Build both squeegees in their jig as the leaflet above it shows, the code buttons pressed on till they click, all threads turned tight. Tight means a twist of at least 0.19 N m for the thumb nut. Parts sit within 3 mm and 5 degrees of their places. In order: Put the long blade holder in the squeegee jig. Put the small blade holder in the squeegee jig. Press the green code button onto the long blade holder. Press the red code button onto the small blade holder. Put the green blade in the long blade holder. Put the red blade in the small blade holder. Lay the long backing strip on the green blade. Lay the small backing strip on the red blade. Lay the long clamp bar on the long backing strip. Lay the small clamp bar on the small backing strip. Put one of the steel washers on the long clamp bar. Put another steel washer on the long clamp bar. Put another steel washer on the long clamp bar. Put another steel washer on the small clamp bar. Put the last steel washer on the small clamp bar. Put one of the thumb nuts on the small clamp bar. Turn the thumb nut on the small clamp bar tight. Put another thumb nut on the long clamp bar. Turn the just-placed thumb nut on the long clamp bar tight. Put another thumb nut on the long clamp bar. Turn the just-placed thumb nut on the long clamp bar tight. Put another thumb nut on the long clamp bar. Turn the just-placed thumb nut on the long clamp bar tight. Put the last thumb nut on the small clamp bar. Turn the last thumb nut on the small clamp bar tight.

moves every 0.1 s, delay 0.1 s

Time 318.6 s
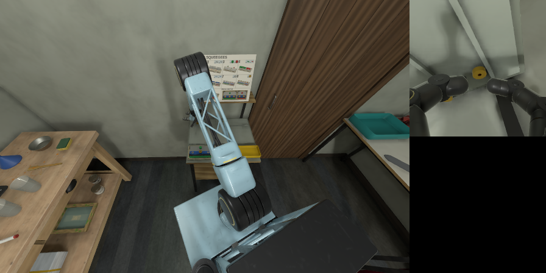C551 R488723472500591542409483538023t500475658i530625657m500522660r470625657e493564379

hold
R500500500
R500503502
R500511507
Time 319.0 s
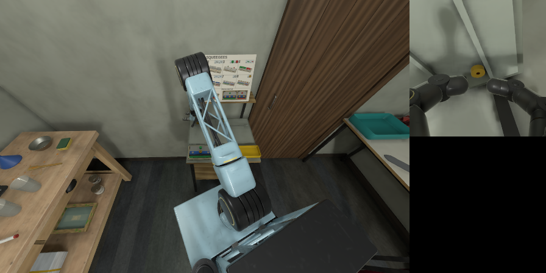C551 R488722472500591543408483535023t500475658i530625657m500522660r470625657e494564379

R500518510
R500520510
R500514507
R500507504
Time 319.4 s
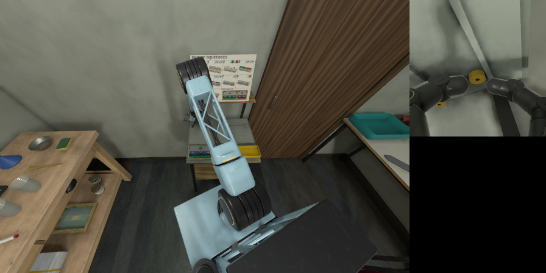C551 R488729476500591542408483536023t500475658i530625657m500522660r470625657e494570383

hold
hold
Rt500502500m500498500
Rt500505500m500496500
hold
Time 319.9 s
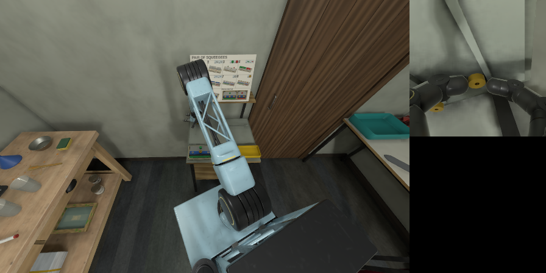C551 R487730477500590543408483536022t500476658i530625657m500522660r470625657e494571384

Rt500504500m500496501
Rt500499500i500499501m500499500
Rt500501498i500497503m500496498r500496504
R501500500i500495504r500493506
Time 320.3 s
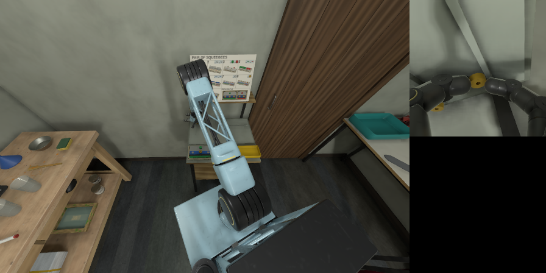C551 R487730477500590543408483536017t500479658i530625657m500519660r470625657e494571384

R501495499t500503498i500494505m500495498r500493506
R500491499t500503499
R499487498i500493505m500495498r500495504
R500485496i500492506m500495498r500493505
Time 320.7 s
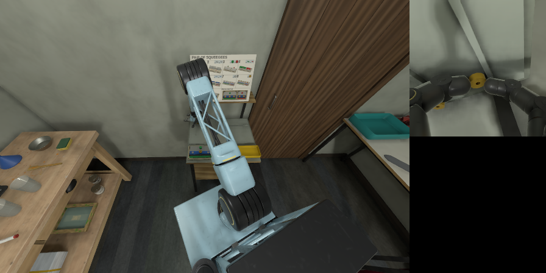C551 R488728477500590543408483536016t500478657i530619662m500518659r470618663e494570383

R500483494i500492506m500496499r500493505
R500485493i500492505r500494504
R500491496r500495503
Ri500496503r500496503
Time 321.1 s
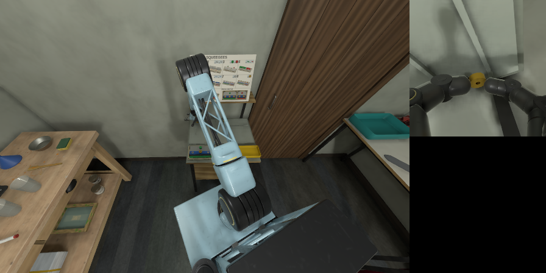C551 R487723475500590543408483536016t500479658i530611668m500518660r470611668e494564380

Ri500495502m500495498r500496502
hold
R501500495499499500500i500498501r500499500
R505499483498495500500i500500501r500497501
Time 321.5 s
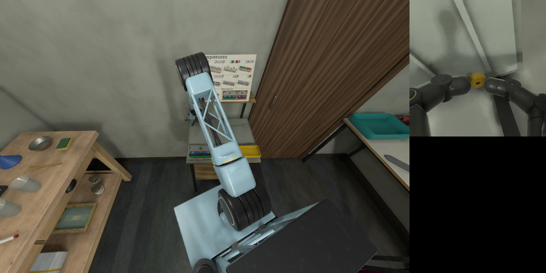C551 R488722474500590543408483536016t500479658i530603672m500518660r470605671e494564380

R510498469498489501500
R515497457497484501500t500503499i500499501m500495497
R517497449496482501500t500504499m500494497r500497502
R517498445497481502500t500504498i500499500m500493496r500496503
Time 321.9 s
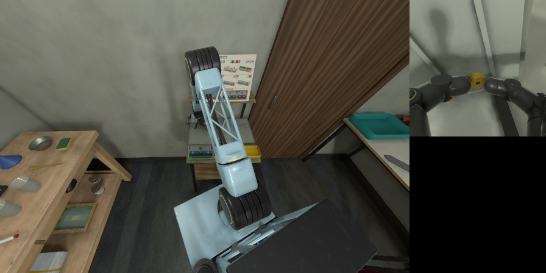C551 R490721465495591540405484526016t500479658i530603673m500518660r470603672e506557380

R517497444497480502500t500505498i500498501m500492496r500495503
R519497443497479503500t500506497i500497501m500491495r500495502
R518498444498479503500i500496502m500490495e563488495
R518498443499479504500r500498501e561491494
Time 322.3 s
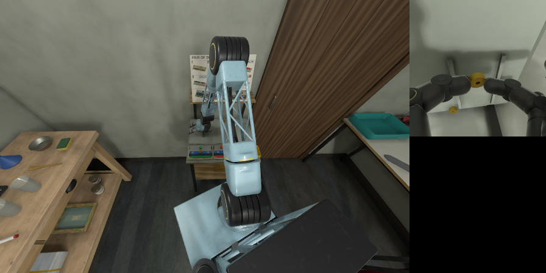C551 R498720440483593533402483497016t500479658i530601674m500518660r470597675e528549378

R517498443499480504500i500496502r500499501e560494493
R518498443499480504500
R519498442500479505500
R518498443501479505500
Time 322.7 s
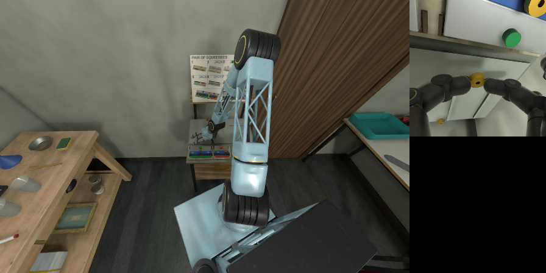C551 R505720417471592526407479469016t500479658i530597676m500518660r470595676e550545375

R515499453501483504500
R509500468501489503500
R504500484500494502500
hold
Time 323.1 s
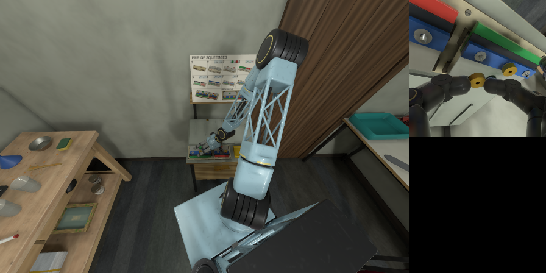C551 R511719398461590521418476448016t500479658i530596676m500518660r470595676e566545371

R501500500499500501500
Rt500504498i500498500m500493496r500499500
Rt500503499i500501499m500496498r500501499
R500501498i500504498r500505497
